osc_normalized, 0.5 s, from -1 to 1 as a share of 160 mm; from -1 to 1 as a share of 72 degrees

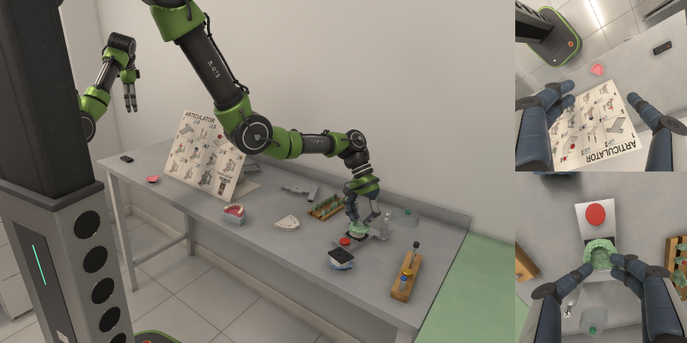R 464 -586 74, -1 -1 -100, 40 92 -1, 23, tips 0 -20 144, 12 20 146, -12 20 146. L 427 318 332, 0 1 -100, 71 71 0, 74, tips 0 46 146, 12 -45 147, -12 -45 147. Base. Camera -476 -740 639, 80 44 -41, 49 -87 0

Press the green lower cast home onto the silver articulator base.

[0.000, 0.004, -0.060, 0.000, 0.000, 0.000, 0.59, 0.000, -0.048, 0.023, 0.000, 0.037, 0.013, 0.000, 0.032, 0.013, 0.000, 0.003, -0.001, 0.000, 0.000, 0.000, -0.17, 0.000, 0.000, 0.000, 0.000, 0.000, 0.000, 0.000, 0.000, 0.000, 0.000, 0.000, 0.000]
